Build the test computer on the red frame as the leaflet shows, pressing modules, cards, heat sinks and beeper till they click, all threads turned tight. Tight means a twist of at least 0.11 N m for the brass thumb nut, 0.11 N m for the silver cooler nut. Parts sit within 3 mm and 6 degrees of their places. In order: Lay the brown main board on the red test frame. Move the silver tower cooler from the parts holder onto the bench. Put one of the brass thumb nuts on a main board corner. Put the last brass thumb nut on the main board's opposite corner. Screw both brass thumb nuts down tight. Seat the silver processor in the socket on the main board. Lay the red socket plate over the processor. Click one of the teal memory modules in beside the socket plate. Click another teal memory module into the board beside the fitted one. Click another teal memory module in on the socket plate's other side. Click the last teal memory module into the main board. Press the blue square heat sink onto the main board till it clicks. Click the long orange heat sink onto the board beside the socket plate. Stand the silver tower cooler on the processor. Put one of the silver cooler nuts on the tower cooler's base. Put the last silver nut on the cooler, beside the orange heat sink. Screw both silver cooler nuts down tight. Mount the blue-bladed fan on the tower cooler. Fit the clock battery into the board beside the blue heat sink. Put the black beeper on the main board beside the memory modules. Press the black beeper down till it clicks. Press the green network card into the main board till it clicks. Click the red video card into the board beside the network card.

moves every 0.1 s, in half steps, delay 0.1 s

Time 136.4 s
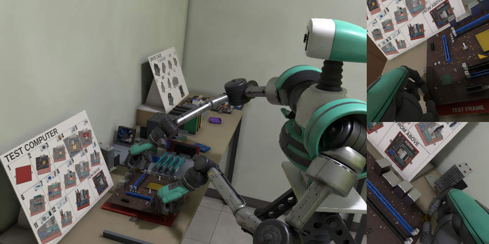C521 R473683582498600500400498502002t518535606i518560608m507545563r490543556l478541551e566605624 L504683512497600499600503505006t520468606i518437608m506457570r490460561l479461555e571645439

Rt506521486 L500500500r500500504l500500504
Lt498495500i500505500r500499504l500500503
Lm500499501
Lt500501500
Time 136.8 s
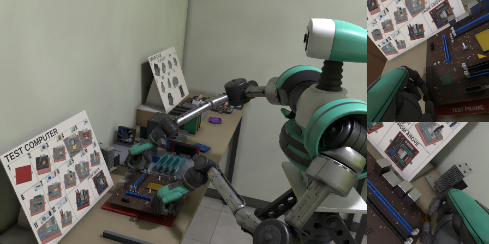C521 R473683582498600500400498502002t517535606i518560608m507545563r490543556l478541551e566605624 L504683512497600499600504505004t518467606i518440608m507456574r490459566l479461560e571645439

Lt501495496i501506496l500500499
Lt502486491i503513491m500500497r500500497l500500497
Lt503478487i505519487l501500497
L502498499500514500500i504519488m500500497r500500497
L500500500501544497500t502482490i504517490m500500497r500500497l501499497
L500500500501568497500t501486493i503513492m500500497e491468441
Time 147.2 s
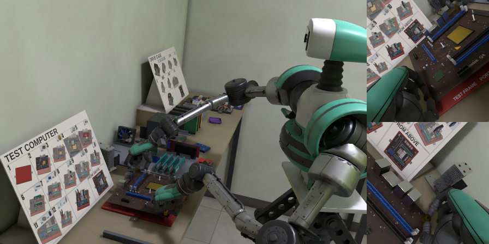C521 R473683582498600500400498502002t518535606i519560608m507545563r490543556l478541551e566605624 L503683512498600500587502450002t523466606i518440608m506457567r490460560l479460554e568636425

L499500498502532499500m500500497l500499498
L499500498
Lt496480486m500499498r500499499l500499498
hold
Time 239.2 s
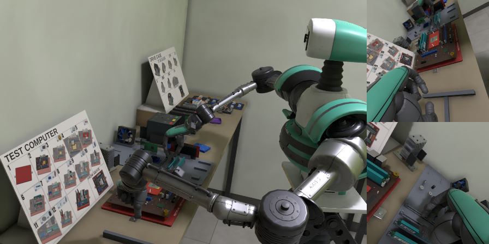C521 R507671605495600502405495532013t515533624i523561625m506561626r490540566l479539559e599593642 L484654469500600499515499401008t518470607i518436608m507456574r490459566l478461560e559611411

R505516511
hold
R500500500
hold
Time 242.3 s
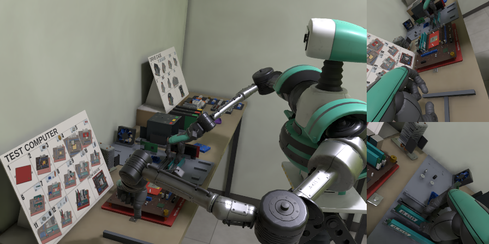C521 R508679606495600502406495533000t516539625i524554625m508554626r490540560l479539555e598595641 L483654469500600499515499401008t518470607i518436608m507456574r490459566l478461560e559611411

R500470500r500501498l500501498
R500480500
R500492500
Rr499501499l500501499
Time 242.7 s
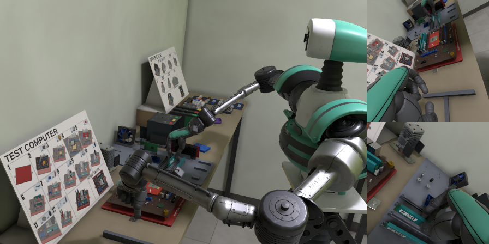C521 R508674606495600502406495533000t516539625i524554625m509554626r490541557l478540552e599593642 L483654469500600499515499401008t518470607i518436608m507456574r490459566l478461560e559611411

hold
Rl501498501
Rm497488494l501498502
hold
Rl502499502
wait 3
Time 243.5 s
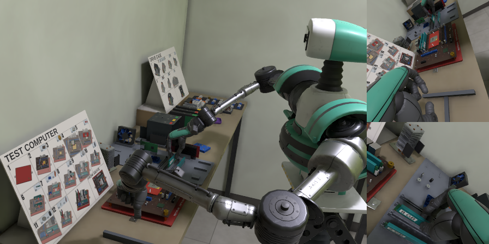C521 R508674606495600502406495533000t516539625i524554625m508554626r490542557l480538554e599593642 L483654469500600499515499401008t518470607i518436608m507456574r490459566l478461560e559611411

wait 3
R501484497
R499472488
R498470462502500499500
R498478433502498499500
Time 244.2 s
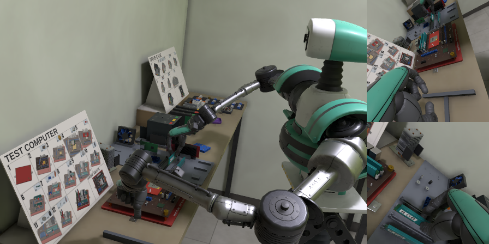C521 R508669601496600502406495533000t516539625i524554625m508554626r490542557l480538554e598593642 L483654469500600499515499401008t518470607i518436608m507456574r490459566l478461560e559611411

R494484410503498501500e447518486
R492490396503498501500
R492490389503498501500
R495492390503498501500
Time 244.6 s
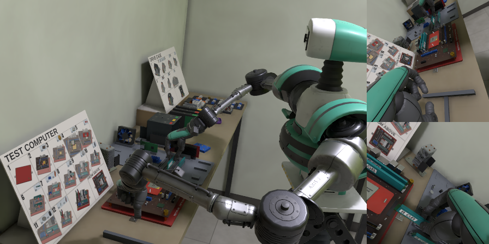C521 R506667581495600504405494532000t516539625i524554625m508554626r490542557l480538554e585599637 L483654469500600499515499401008t518470607i518436608m507456574r490459566l478461560e559611411

R495490390
R494490392501498502500e421528445
R495494407
R495498426503498501500
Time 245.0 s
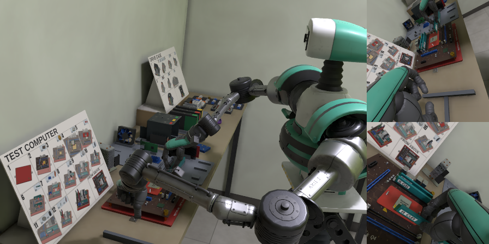C521 R505665557494600505405493530000t516539625i524554625m508554626r490542557l480538554e568605626 L483654469500600499515499401008t518470607i518436608m507456574r490459566l478461560e559611411

R499512452
R500520478500498500500
R500514493
hold
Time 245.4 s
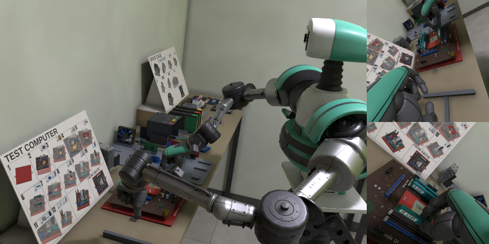C521 R504668552494600506405493529000t516539625i524554625m508554626r490542557l480538554e564609621 L483654469500600499515499401008t518470607i518436608m507456574r490459566l478461560e559611411

hold
hold
R501502502
R502506503498500497500
R501508502497500495500
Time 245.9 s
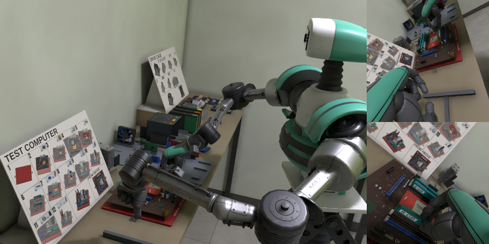C521 R504669552495600505405494529000t516539625i524554625m508554626r490542557l480538554e564609621 L483654469500600499515499401008t518470607i518436608m507456574r490459566l478461560e559611411

R500508500
R502506499
R503504501
hold
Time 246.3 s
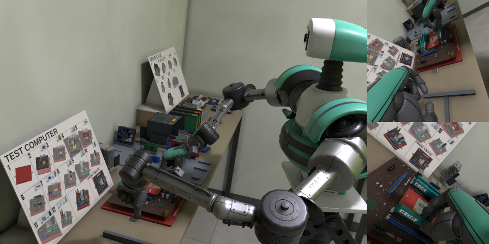C521 R505670552496600504405495529000t516539625i524554625m508554626r490542557l480538554e565609621 L483654469500600499515499401008t518470607i518436608m507456574r490459566l478461560e559611411

R498500501
R497502502
R498506501
R500510500
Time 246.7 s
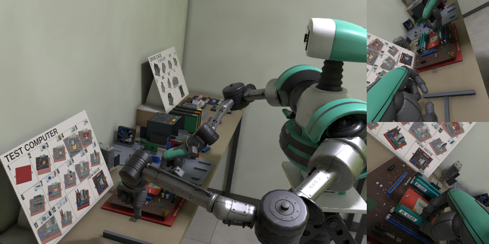C521 R504671552496600504404495529000t516539625i524554625m508554626r490542557l480538554e565609621 L483654469500600499515499401008t518470607i518436608m507456574r490459566l478461560e559611411

R501512502
R501512502
R501514502
hold
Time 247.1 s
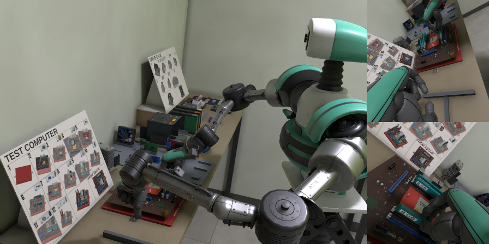C521 R504673552496600504404495529000t516539625i524554625m508554626r490542557l480538554e565610621 L483654469500600499515499401008t518470607i518436608m507456574r490459566l478461560e559611411

R500506500
hold
hold
R503510501
R503514501
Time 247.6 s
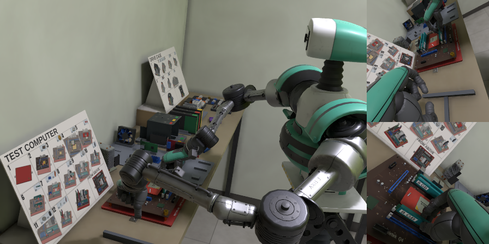C521 R504674552496600504405495529000t516539625i524554625m508554626r490542557l480538554e565611621 L484654469500600499515499401008t518470607i518436608m507456574r490459566l478461560e559611411

R503516501
R501520502
R501522502
R501526502
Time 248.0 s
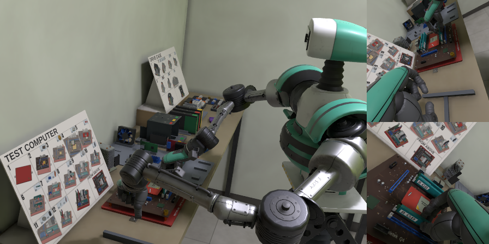C521 R504675552496600504405495529000t515539625i524554625m508554626r490542557l480538554e565611620 L484654469500600499515499401008t518470607i518436608m507456574r490459566l478461560e559611411

R500524500
R503526501
R501526502
hold
